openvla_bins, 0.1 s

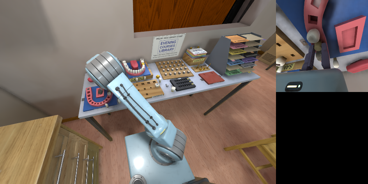R -242 -16 743, 1 63 77, -99 9 -6, 19. Base. Head -14 51. Camera 1534, 0 -63 -78

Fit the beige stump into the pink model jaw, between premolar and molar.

128 129 129 128 128 128 45 128 128 128 128 128
